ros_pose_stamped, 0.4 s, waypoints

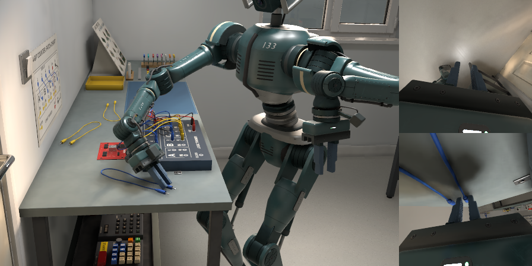R 522 48 16, -26 67 -70, -93 -36 0, 14. L 330 463 180, 4 17 -99, 97 -26 -1, 26. Base. Camera 1180 988 628, -60 -72 -36, -78 63 4
right_pose: {position: {x: 0.5218, y: 0.0479, z: 0.0156}, orientation: {x: -0.760, y: 0.523, z: 0.319, w: 0.218}}
right_gripper: {position: 0.0142}
left_pose: {position: {x: 0.3300, y: 0.4631, z: 0.1798}, orientation: {x: -0.790, y: -0.607, z: -0.067, w: 0.055}}
left_gripper: {position: 0.0263}
base: {forward: 0.0000, left: 0.0000, turn_left: 0.000}

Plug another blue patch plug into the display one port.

right_pose: {position: {x: 0.5217, y: 0.0487, z: 0.0216}, orientation: {x: -0.760, y: 0.523, z: 0.319, w: 0.218}}
right_gripper: {position: 0.0000}
left_pose: {position: {x: 0.3301, y: 0.4633, z: 0.1795}, orientation: {x: -0.790, y: -0.607, z: -0.067, w: 0.055}}
